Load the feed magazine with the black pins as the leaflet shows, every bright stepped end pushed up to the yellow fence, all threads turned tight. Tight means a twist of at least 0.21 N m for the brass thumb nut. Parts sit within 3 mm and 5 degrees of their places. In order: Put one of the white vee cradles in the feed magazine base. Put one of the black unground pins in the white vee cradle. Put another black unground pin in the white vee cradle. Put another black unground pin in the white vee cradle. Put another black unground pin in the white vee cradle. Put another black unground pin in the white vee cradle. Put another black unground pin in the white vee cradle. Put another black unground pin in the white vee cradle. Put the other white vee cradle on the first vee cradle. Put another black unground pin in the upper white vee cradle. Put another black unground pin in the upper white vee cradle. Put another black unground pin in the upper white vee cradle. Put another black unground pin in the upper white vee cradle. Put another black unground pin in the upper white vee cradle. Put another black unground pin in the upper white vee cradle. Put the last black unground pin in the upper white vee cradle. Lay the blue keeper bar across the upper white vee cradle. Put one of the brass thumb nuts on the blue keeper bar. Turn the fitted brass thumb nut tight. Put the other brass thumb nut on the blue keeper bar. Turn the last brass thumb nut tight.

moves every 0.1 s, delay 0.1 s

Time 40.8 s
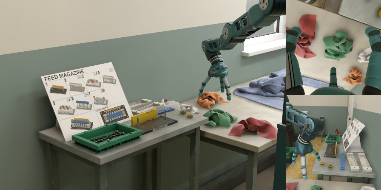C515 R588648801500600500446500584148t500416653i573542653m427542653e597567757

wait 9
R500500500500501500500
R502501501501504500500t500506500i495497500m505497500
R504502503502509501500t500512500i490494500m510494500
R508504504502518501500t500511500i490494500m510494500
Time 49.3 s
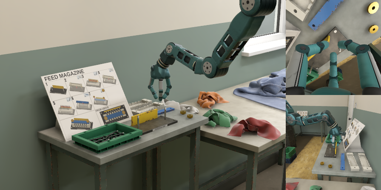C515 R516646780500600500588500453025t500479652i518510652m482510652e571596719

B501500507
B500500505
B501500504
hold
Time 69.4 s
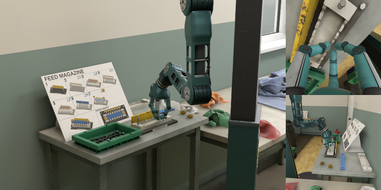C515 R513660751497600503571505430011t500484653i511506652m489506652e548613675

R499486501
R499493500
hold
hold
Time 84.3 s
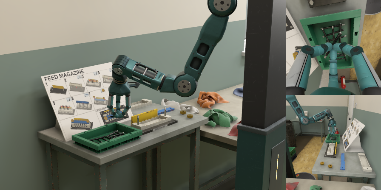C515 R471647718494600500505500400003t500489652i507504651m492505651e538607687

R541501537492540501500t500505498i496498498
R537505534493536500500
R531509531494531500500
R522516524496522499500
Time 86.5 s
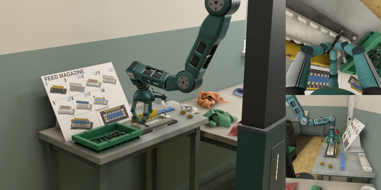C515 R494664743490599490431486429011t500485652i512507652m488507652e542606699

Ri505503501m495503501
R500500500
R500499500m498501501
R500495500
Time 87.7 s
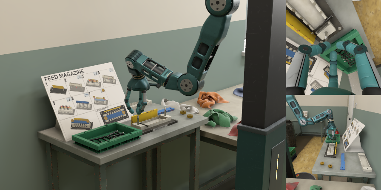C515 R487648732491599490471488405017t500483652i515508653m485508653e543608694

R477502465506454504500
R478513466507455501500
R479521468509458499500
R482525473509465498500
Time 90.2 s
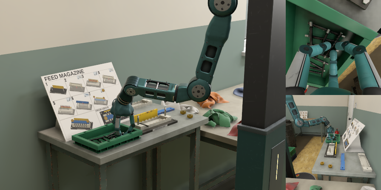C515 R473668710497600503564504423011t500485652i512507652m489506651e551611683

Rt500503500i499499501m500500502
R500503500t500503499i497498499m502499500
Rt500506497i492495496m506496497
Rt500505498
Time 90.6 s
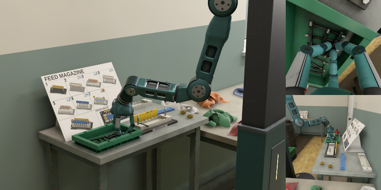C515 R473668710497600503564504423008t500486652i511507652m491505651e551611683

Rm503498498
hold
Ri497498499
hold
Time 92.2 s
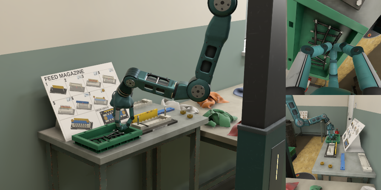C515 R473659710497600503564504423003t500487652i507504651m493504650e550611683

hold
R501497502500502500500
R503492504500505500500
R506486509500512501500
R510482515500519501500
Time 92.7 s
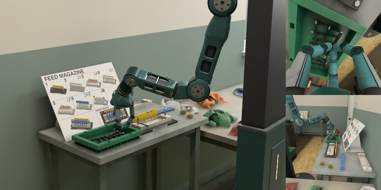C515 R473658711497600503562504421003t500487652i507504651m493504650e550611683

R516480522499528501500
R520480528499536500500
R524485533498542500500
R527491536498545500500
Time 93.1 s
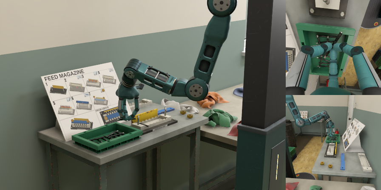C515 R479650719497600503529504404003t500487652i507504651m493504650e548610685

R530497537498547499500
R530500536498546498500
R527504533498541498500
R522510528499535499500
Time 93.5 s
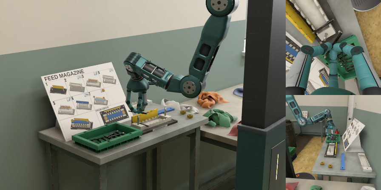C515 R491648734498600501466501406003t500487652i507504651m493504650e544608691

R515517522499525499500
R510523516500516499500
R505525511500509499500
R502525507
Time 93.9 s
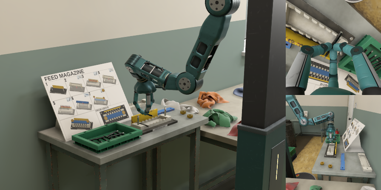C515 R498654743499600500433499426003t500488652i507504651m493504650e542607696

R500521504500502500500
R499516502
R498510502
R498506502
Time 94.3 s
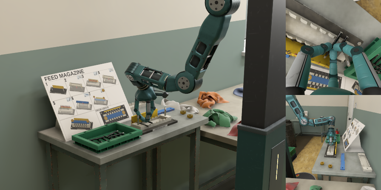C515 R498663746500600500430500429003t500488652i507504651m493504650e542606698

R498503502
R498501502
R498500502
hold
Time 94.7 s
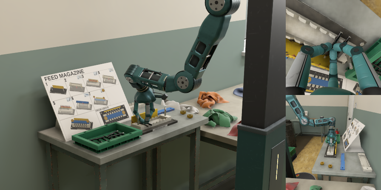C515 R498665746500600500430500429003t500488652i507504651m493504650e541606698

hold
hold
Rm502499499
Rt500501499i501501500m498501501
Rt500497500i506503501m494503502
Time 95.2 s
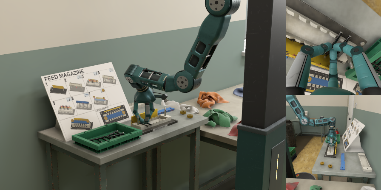C515 R497665747500600500430500429003t500488652i507504651m493504650e541606698

Rt500496501i507504502m493504503
Rt500496501
Rm497502501
hold
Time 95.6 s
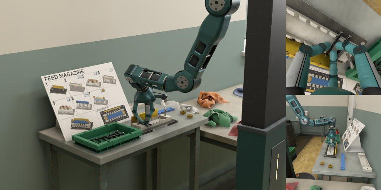C515 R497665747500600500430500429014t500484652i513508652m487508653e541606698

R500499500
R500496500
R500491500
R498484499500499500500
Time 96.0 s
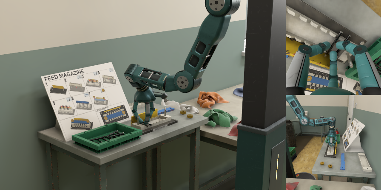C515 R497664747500600500430500429017t500483653i514508653m485508653e541606698

R496476497500498500500
R490472492500495500500
R483473485500490500500
R474479477500482500500
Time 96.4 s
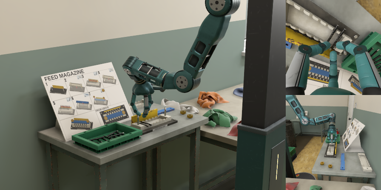C515 R495654744499600500433500425017t500483653i514508653m485509653e540606698

R467487470501474500500
R461495466501467500500
R459502464501462500500
R458505463501459501500
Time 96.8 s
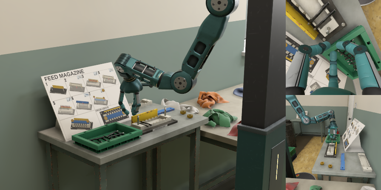C515 R481650732500600501467501406017t500483653i514508653m485509653e536605693

R458506462501458501500
R458506463501459501500
R458507464501460501500
R461509466501465501500
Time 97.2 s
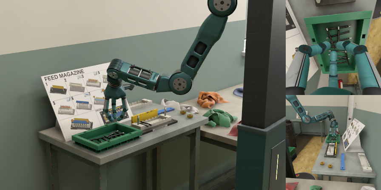C515 R463652717499600503525503403017t500483653i514508653m485509653e533605687

R464511469501472501500
R470513474501481501500
R477514480500489501500
R484513486500495501500
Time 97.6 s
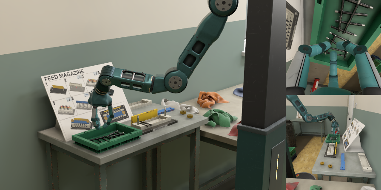C515 R450657705498600504557504418017t500483653i514508653m485509653e528602684

R490509492
R495505496
R498502498
hold
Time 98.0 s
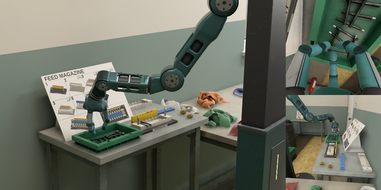C515 R446660702497600504559505420017t500483653i514508653m485509653e524600682

hold
hold
R500503501t500503499i497498498m503498498
R500507501t500506497i493496496m508496496
R500511501t500502499i498499499m502499499
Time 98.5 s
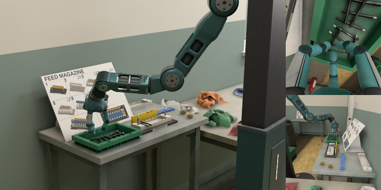C515 R446661702497600504559505420014t500485652i513507652m487508652e524600682

R500514500500501500500t500503499i496498498m504498498
R500514500t500504498i494497497m506497497
R500511500t500504498
R500508500t500496502i505503503m495503503
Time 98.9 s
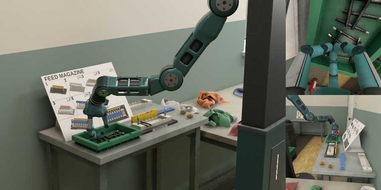C515 R446666702497600504559505419001t500490650i507504649m493504649e523599682

R501506500
R501505500
Rt500498501
Ri502501501
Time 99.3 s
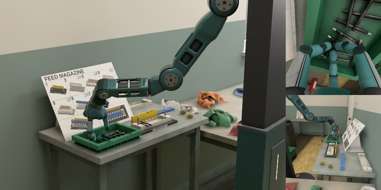C515 R446668702497600504558505419011t500485652i511507651m489507651e523599682

Ri502501502m498501502
Ri503502502m497502502
hold
hold
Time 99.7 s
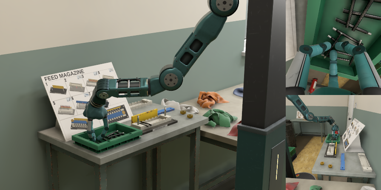C515 R446668702497600504559505419011t500485652i512507652m488507652e523599682

Rt500503500i499500501m501500501
Rt500503499i497498499m503498499
Rt500506497i493496496m507496496
Rt500505498i494497497m506497497
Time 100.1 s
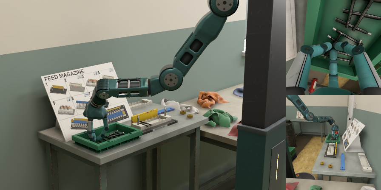C515 R446668702497600504558505419007t500487652i510506652m490506652e523599682

hold
hold
hold
hold
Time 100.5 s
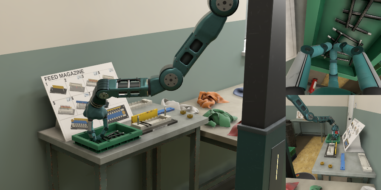C515 R446668702497600504558505419003t500487652i508504650m493504650e523599682

R500500500
R500499500
R500495500
R500489500
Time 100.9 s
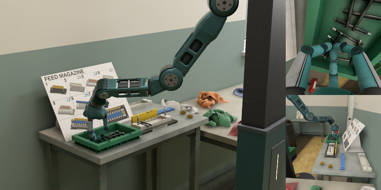C515 R446668702497600504558505419003t500487652i507504650m493504650e523599682

R500483500
R500481500
R500484500
R500488500
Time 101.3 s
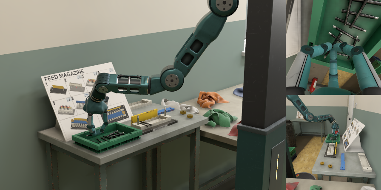C515 R446661702497600504558505419003t500487652i507504650m493504650e524600682

hold
hold
hold
R502497502500501500500
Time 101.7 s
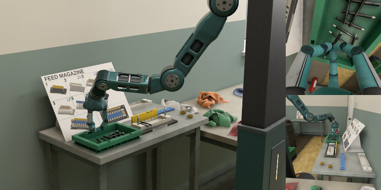C515 R446659702497600504559505419003t500487652i507504650m493504650e524600682

R505493505500504500500
R511488510500508500500
R516484515499512500500
R524482521499518500500
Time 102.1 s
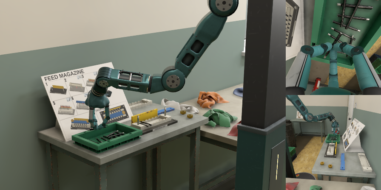C515 R449656704497600504552505415003t500487652i507504650m493504650e525601683

R530482526499524500500
R536485530499528500500
R540489533499530500500
R543493535499531500500
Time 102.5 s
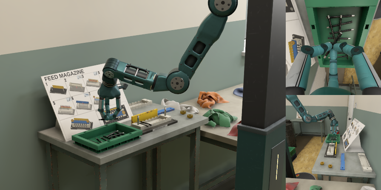C515 R461649715497600503521503402003t500488652i507504650m493504650e530603686

R544496535499532499500
R545499535498531499500
R544500535499531499500
R544501534499531499500
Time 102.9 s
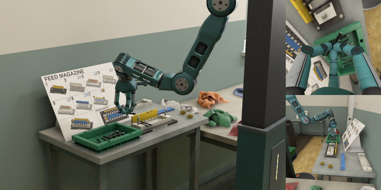C515 R479648729498600501477501403003t500488652i507504650m493504650e537606690

R543502533499530499500
R539506531499526498500
R532511527499521498500
R523517521499515499500
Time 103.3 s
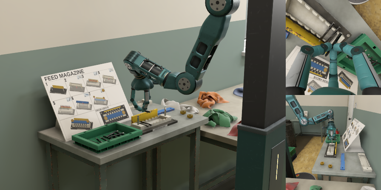C515 R496649742499600500441500419003t500488652i507504650m493504650e541607695

R515523516500510499500
R509526510500506499500
R504524507
R502520504500501500500
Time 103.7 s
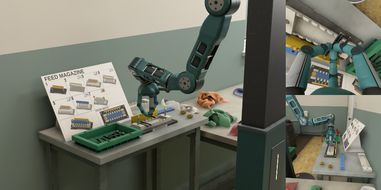C515 R502659748500600499431500428003t500488652i507504650m493504650e543607698

R500515503
R499510502
R498506503501500500500
R498503502
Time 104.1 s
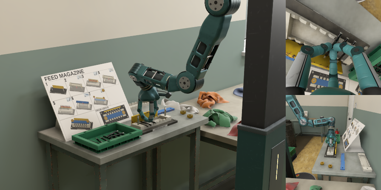C515 R502664750500600499430500428003t500488652i507504650m493504650e543607699

R498501502
R498500501
R499499501
hold
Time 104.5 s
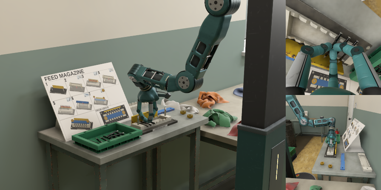C515 R501665750500600500430500428003t500488652i507504650m493504650e543606699

hold
hold
hold
Rt500500499i501501500m499501500
Rt500497501i506503502m494503502
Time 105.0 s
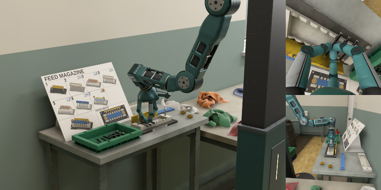C515 R501665750500600500430500428003t500488652i507504650m493504650e542606699

Rt500496501i507504502m493504502
hold
Rt500498500
hold
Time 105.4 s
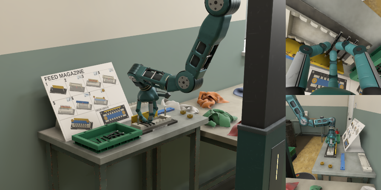C515 R501665751500600500430500428015t500484653i513508652m487508652e542606699

R500499500
R500495500
R500489500
R499482498500499500500
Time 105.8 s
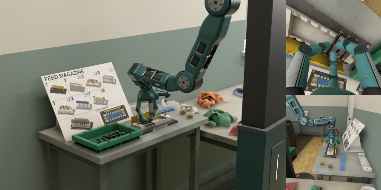C515 R501663751500600500430500428017t500483652i514508652m486508652e542606699

R496474495500497500500
R491472490500491500500
R484474483500483500500
R478482476500473500500
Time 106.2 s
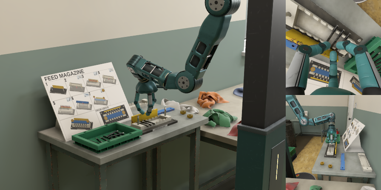C515 R499653748500600500437500423017t500483652i515508652m486508652e542606698

R473491471501464501500
R471499467501457501500
R470504466501453501500
R470506467501451500500
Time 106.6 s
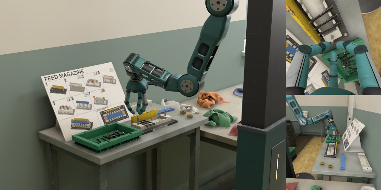C515 R488650736499600501484501401017t500483652i515508652m486508652e543608692

R470507467502451501500
R470508468502455501500
R472512469501461501500
R476514473500471501500
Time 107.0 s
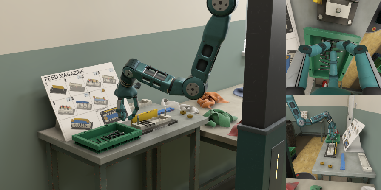C515 R475653722498600503548504412017t500483652i515508652m486508652e547610687

R480516479500481501500
R486514485500490501500
R491511491
R496507495
